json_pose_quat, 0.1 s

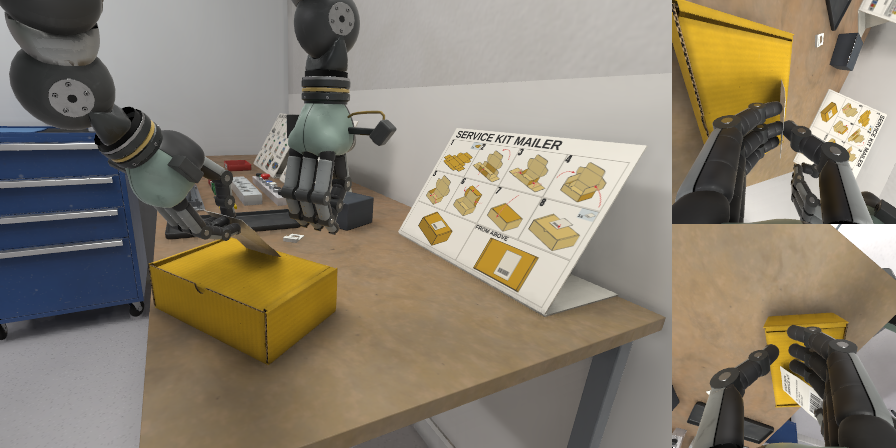R 623 -139 167, 0 0 -100, -100 -3 0, 10, tips 0 -15 145, 23 13 147, 0 13 146, -23 13 146. L 560 -11 159, 72 1 -69, 69 1 72, 0, tips 0 6 143, 23 -11 147, 0 -7 143, -23 -12 147. Base. Camera 232 -414 310, 80 52 -31, 55 -83 3
{"right": {"position": [0.623, -0.139, 0.167], "rotation": [0.001, 0.719, -0.695, 0.001], "gripper": 0.010, "thumb": [0.000, -0.015, 0.145], "index": [0.023, 0.013, 0.147], "middle": [0.000, 0.013, 0.146], "ring": [-0.023, 0.013, 0.146]}, "left": {"position": [0.560, -0.011, 0.159], "rotation": [0.276, 0.647, 0.655, 0.278], "gripper": 0.000, "thumb": [0.000, 0.006, 0.143], "index": [0.023, -0.011, 0.147], "middle": [0.000, -0.007, 0.143], "ring": [-0.023, -0.012, 0.147]}, "base": [0.000, 0.000, 0.000]}

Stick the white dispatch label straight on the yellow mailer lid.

{"right": {"position": [0.628, -0.119, 0.152], "rotation": [0.001, 0.719, -0.695, 0.002], "index": [0.023, 0.013, 0.146]}, "left": {"position": [0.554, -0.011, 0.140], "rotation": [0.283, 0.643, 0.653, 0.284], "thumb": [0.000, -0.009, 0.135], "middle": [0.000, 0.011, 0.134]}}
